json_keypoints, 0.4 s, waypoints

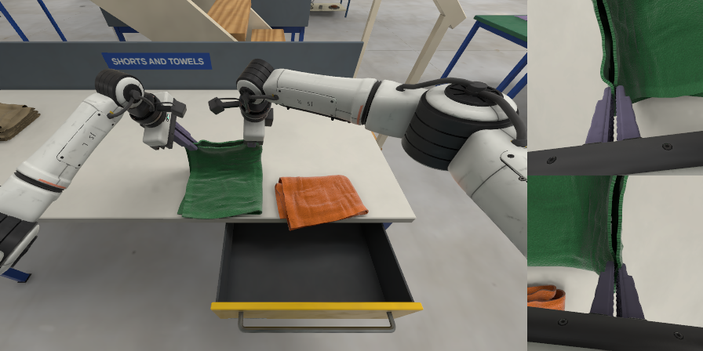R 647 35 932, 41 9 -91, 91 0 41, 5. L 639 215 927, 41 -21 -89, -91 1 -42, 5. Base. Head 0 49. Camera 148 0 1356, 65 0 -76, 0 -100 0
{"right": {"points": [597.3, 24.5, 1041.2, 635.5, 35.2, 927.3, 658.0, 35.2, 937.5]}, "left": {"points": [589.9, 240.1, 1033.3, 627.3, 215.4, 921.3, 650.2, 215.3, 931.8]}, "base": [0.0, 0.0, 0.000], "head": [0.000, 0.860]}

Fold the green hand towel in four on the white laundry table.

{"right": {"points": [581.3, 26.7, 1019.6, 622.5, 37.3, 907.0, 640.8, 37.2, 915.5]}, "left": {"points": [571.1, 243.0, 1013.0, 611.9, 217.7, 902.5, 630.0, 217.7, 911.0]}, "base": [0.1, 0.0, 0.000]}
